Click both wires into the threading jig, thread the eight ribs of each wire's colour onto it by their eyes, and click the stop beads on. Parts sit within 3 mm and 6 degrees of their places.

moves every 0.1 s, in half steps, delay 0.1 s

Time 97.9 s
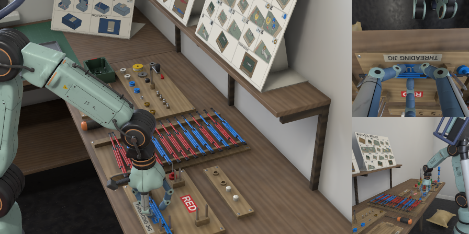C532 R475733507506600501516498599026t500480645i516507645m477513647e398625517

Rt500497501
Ri503502501
R500488500
R500464500t500499500
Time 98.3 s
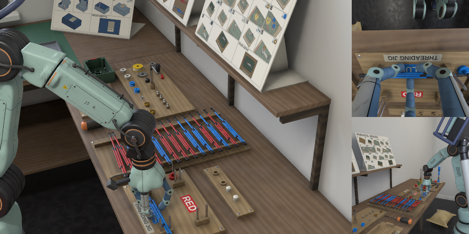C532 R474733507506600501516498599030t500477647i520511646m479512647e398625517

R500438502
R497416506
R489420527
R473446561500500502500
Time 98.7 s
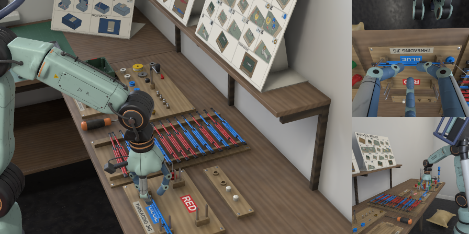C532 R474718508507600501516498599031t500476647i521512647m479512647e391624518

R462474586500502504500
R457490596
R456498600502502504500
R456502602
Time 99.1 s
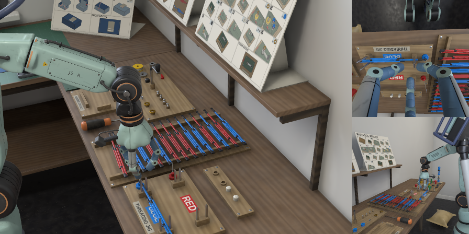C532 R467713523505600499517500599031t500476647i521512647m479512647e382622516

R456502602502502504500
R454502600502504504500
R454504601
R456506600504502504500
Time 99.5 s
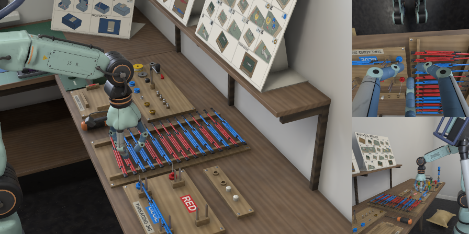C532 R457713545503600499519501598031t500476647i521512647m479512647e381622510

R459514594504502504500
R462528584504502504500
R470534567
R479530546
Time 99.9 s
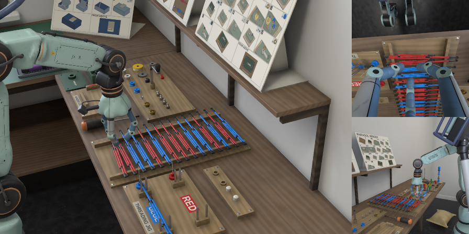C532 R447716566501600499521501598031t500476647i521512647m479512647e388623510

R489522527
R495510511
hold
hold
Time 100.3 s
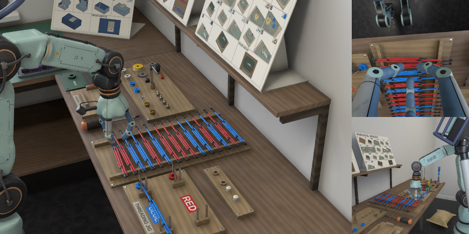C532 R445720571500600500521500598031t500476647i521512647m479512647e392623512

hold
R488514519500502502500
R475528539500502504500
R466538552497500506500
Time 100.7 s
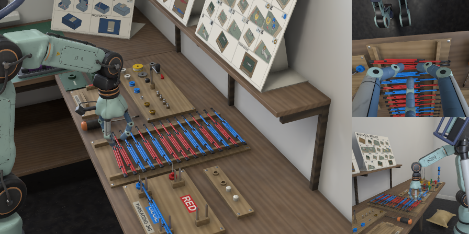C532 R443722574499600500521500598031t500476647i521512647m479512647e392623513

R464538554499500506500
R471532545500500504500
R480524530500500504500
R490518515
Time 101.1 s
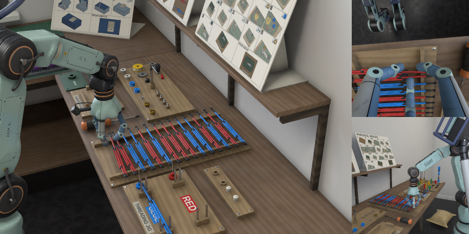C532 R436729584496600498521503598031t500476647i521512647m479512647e398625520

R495518506
R496512500
R491504495
R479500490500492500500
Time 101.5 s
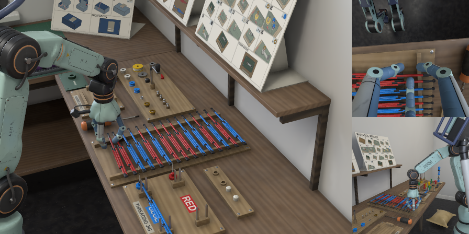C532 R435732585495600498521503598031t500476647i521512647m479512647e400626522

R467500486500484500500
R464500482500480500500
R468500478500478502500
R492500483500476502500
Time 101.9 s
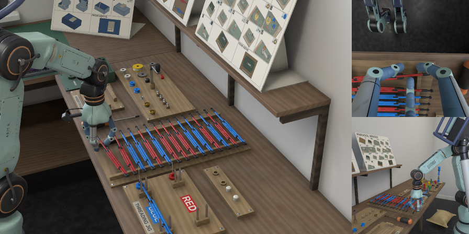C532 R428732582496600498510503600031t500476647i521512647m479512647e397625518

R517500488500476500500
R529504477503486494500
R530510463505496491500
R532508449
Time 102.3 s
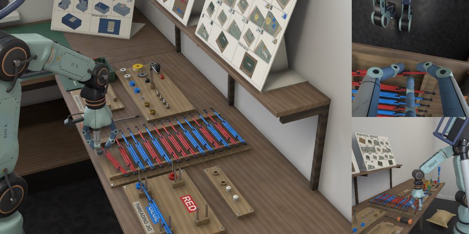C532 R431733578497600498497502600031t500476647i521512647m479512647e395624516

R534504446
R522502464
R507500489
hold
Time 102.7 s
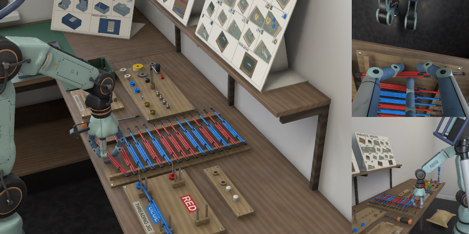C532 R437734568499600500497500600031t500476647i521512647m479512647e392623513

hold
Rt500505500i496498500m504498500
hold
Rt500505500i495498500m504498500
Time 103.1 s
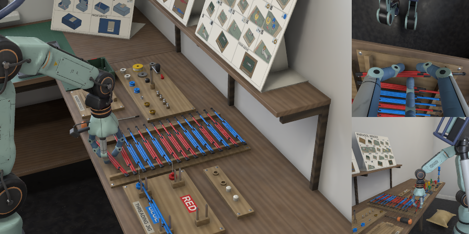C532 R437734569500600500497500600030t500477647i520511647m480511647e392623513

Rt500505500i495498500m502499500
Rt500499500i495497500m500500499
Ri495497500
Rt500498500i494497500
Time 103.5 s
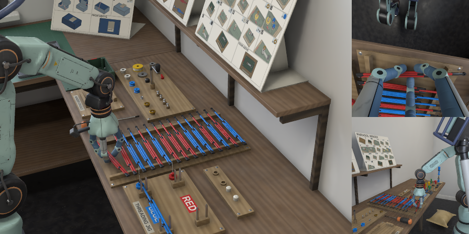C532 R437734569500600500497500600022t500481647i515508647m481511647e392623513

Rt500502500i497499499m502499500
Rt500506498i494498496m506497498
Rt500507497i493497495m508495496
R500498500
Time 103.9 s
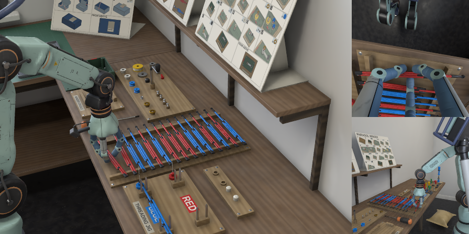C532 R437734569500600500497500600018t500483646i511505646m481511647e392623513

R502488500m508496497
R502472498
R502448498
R505430494
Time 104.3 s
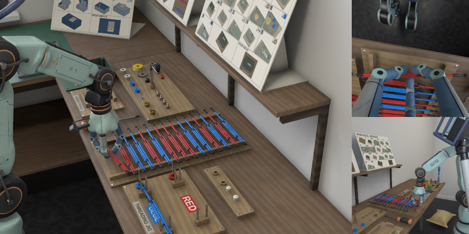C532 R437730568500600500497500600015t500485645i510504645m481510647e391623511

R522422480500502498500
R544426463500504498500
R564452447500506498500
R576482436500506498500
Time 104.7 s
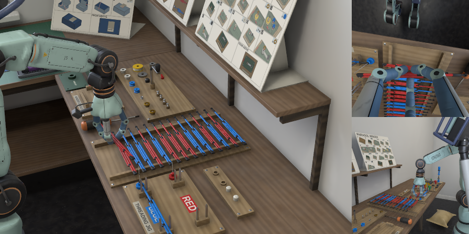C532 R444714563501600501498499600015t500485645i510504645m481510647e385622506

R583496429500506498500t500501500
R585500427498506498500
R585502427498508496500
R585504429498508496500t500502499
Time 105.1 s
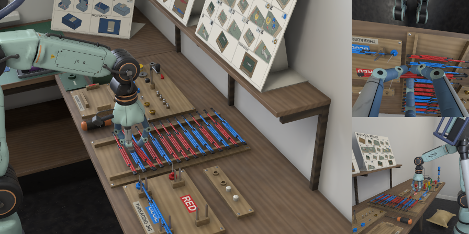C532 R459712550501600502502498600016t500485645i510503645m481510647e386622512

R585502427498506496500i495501499m508495497
R583502429498506496500
R585506427500506496500
R582512431500506496500m508496496
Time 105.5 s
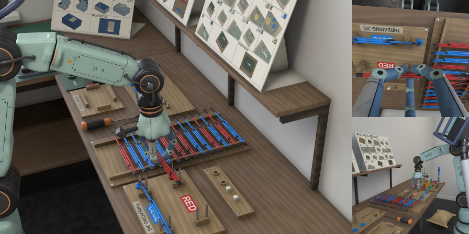C532 R480713533503600502508498600015t500485645i510504645m481510647e395624517

R573518438498506496500
R560520448498506496500
R545518461
R529514475
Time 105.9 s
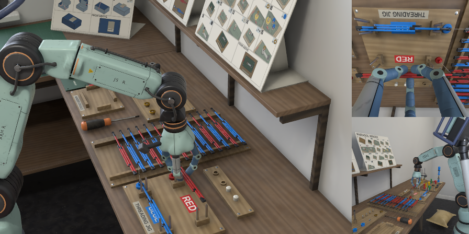C532 R495716520505600503512497599015t500485645i510504645m481510646e408628517

R513508489
hold
hold
R500502502500502500500
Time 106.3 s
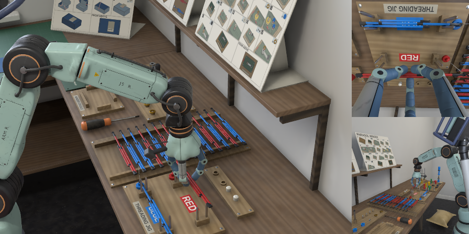C532 R497717518506600502512497599015t500485645i510504645m481510646e411629517

R500504502i495501498
R498506502
R498506502
R500506500
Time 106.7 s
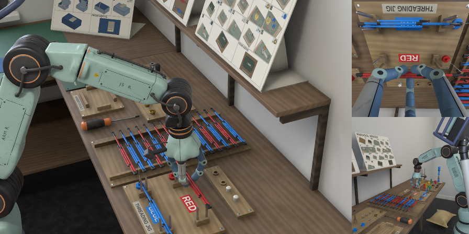C532 R497718518506600502513497599015t500485645i510504645m481510646e411629517

R500508500
R500510500
R500512500
R500508500
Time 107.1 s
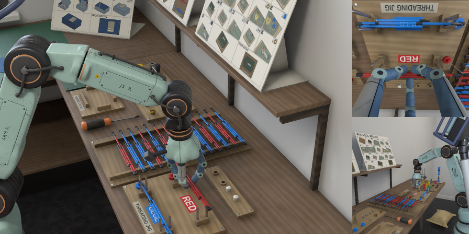C532 R497720518506600502513497599015t500485645i510504645m481510646e412630517

hold
hold
R496500500498502500500
R494502497496506498500
R494510497
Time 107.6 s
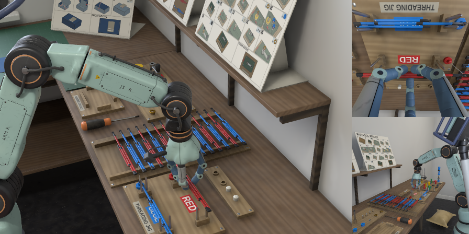C532 R497721518506600502514498599015t500485645i510504645m481510646e412630517

R498520500t500501500
R500532500
R500538500
R500536500
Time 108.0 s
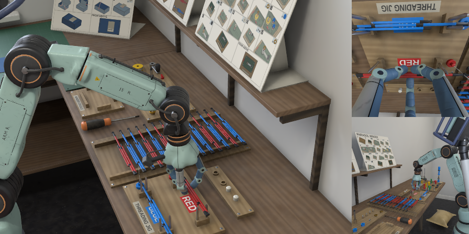C532 R496725518507600500516499599015t500485645i510504645m481510646e412630517

R500528498
R500520498
R500514500
hold
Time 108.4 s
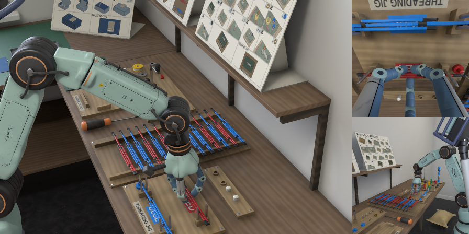C532 R497731518507600500516499599015t500485645i510504645m481510646e415631517

hold
hold
Ri497501499m504498498
Rt500499500i499500500m501500500
Rt500498500i502501500m498501500
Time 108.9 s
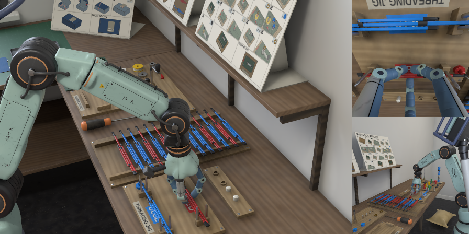C532 R496732518507600500516499599016t500485645i510504645m481510646e415631517

Rt500495500i504502500m497502500
Rt500494500i509506500m496503499
Rt500494501i509507501m496503500
Ri506506501m500501500
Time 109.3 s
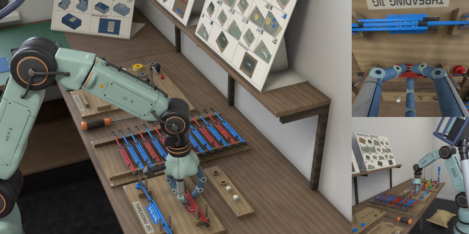C532 R497732518507600500516499599022t500482646i513505645m478512647e415631517

Rm503499500
Rt500499500i501502501m503498500
Rt500499500
R500488500
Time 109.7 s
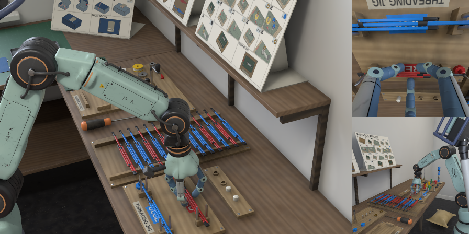C532 R497732518507600500516499599031t500477646i520511646m479513646e415631517

R500464500
R496438502
R493414507
R479422526500500502500
